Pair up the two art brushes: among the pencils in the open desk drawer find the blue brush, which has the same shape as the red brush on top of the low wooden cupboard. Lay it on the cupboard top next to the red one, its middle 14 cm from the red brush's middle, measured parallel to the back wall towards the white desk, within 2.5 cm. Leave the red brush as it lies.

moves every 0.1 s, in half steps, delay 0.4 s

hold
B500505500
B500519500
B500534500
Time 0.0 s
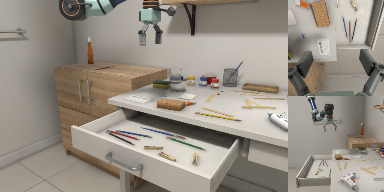C517 R505517479500600500440500420096e432481484

B500542500
B500539500
B500527500
B500510500
hold
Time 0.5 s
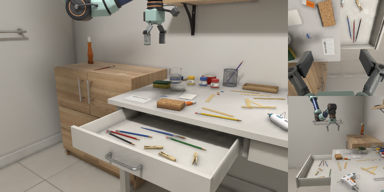C517 R511517487500600500440500420096e437481490

hold
hold
hold
hold
hold
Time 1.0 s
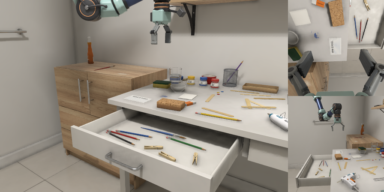C517 R517517494500600500440500420096e444481500

R500504500
R500512500e500512500
R500524500e500526500
R500534500e500536500
R500540500e500540500
R500550500e498542500
R500550500e498542500
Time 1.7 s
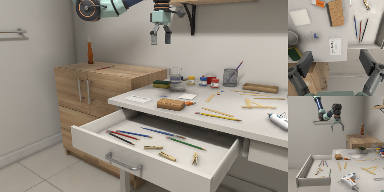C517 R517518494500600500440500420096e444482499

R500542500e500540500
R500540500e500542500
R498540500e500542500
R500542500e500542500
R500542500e500540500
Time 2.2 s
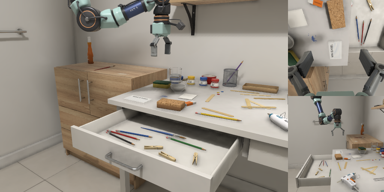C517 R517530494500600500440500420096e443493499

R500538500e500540500
R500540500e500540500
R500540500e500540500
R500540500e500540500
R500538500e500540500
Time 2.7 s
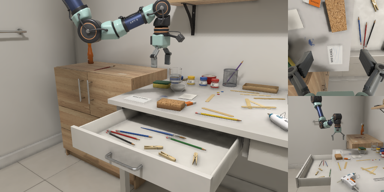C517 R517543494500600500440500420096e443506499

R500538500e500540500
R500538500e500540500
R500540500e500540500
R500540500e500540500
R500538500e500540500
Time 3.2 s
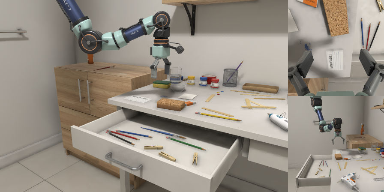C517 R517552494500600500440500420096e443515499

R500532500e502540500
R500520500e504530501
Re502516500
R500502500
hold
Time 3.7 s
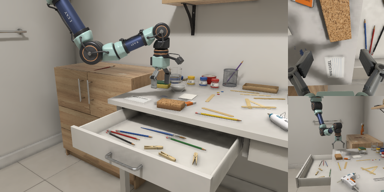C517 R516564494500600500440500420096e443529499

hold
hold
R498500487498490498496
R498496471495478493490
R495494454494466491500
R493492444494456489489
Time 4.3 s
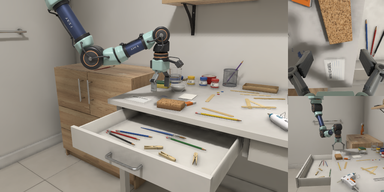C517 R516566494500600500440500420096e444531499

R491492433495448485500
R488492428493444482488
R486492426496442481500
R487496430498442481488
R488506436500442482500
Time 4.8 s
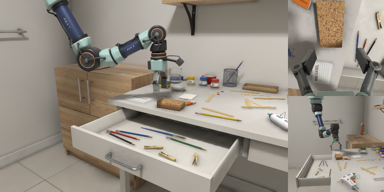C517 R516564485507600497462500408082e440532497

R488518449502444482489
R489534463504442480500
R491548476506442483489
R493562486509444484500
R497568493509444484491
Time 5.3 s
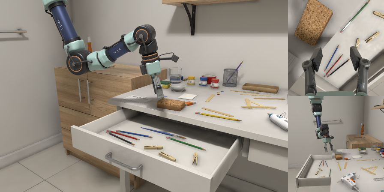C517 R512564465526596506521501402060e430535489

R496566499509448485500
R496558501510456490496
R496544499507468493500
R498528498505478497500
R498514500500490498500
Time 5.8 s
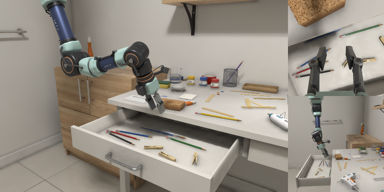C517 R510578460532591528565500424040e428535485

hold
R498502502500500500500
hold
hold
R507514507505500497500
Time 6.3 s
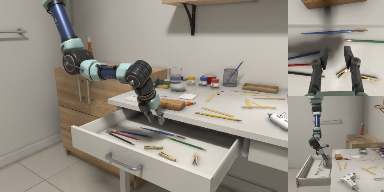C517 R509588459528587542583500444036e432533481

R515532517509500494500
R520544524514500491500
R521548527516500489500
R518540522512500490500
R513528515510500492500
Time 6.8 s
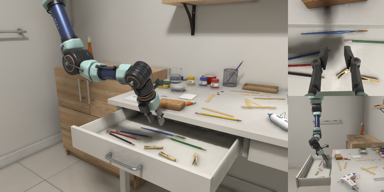C517 R510589460529586543583500444036e432533481

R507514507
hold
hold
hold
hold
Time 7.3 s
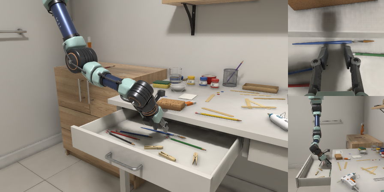C517 R515600466535577553583500445036e436531478

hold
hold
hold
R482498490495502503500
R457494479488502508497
